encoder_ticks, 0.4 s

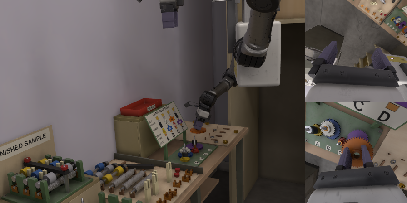R joints 6 56 -59 131 11 -70 59, 294 -229 136, 40 8 -91, 20 -98 0, 29. L joints 12 125 12 104 130 -103 19, 327 461 729, 0 0 -100, 0 -100 0, 94. Torso joints 498. Base. Camera 173 1678 756, 18 -95 -23, -98 -17 -7
2115,2683,1380,3543,2168,1254,2722,29,2188,3469,2181,3230,3532,876,2259,94,498,0,0,2048

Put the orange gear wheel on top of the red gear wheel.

2175,2562,1321,3483,2159,1217,2646,0,2188,3468,2180,3233,3532,877,2261,94,499,0,0,2048
